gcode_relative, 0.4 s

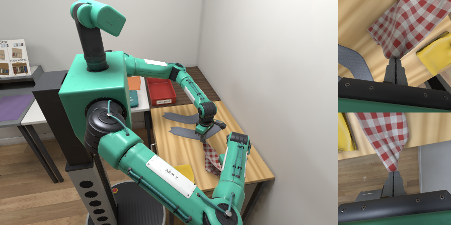R 558 -236 952, -1 -1 -100, 100 0 -1, 1. L 511 -8 954, 0 0 -100, -78 -63 0, 2. Base. Camera 188 -718 1739, 15 77 -62, 98 -19 -1

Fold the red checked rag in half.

T1 G91 G1 X-24.5 Y14.1 Z32.1 A0.0 B0.0 C0.0 S0.0
T2 G91 G1 X-2.5 Y14.9 Z31.2 A0.3 B0.2 C-15.8 S1.4
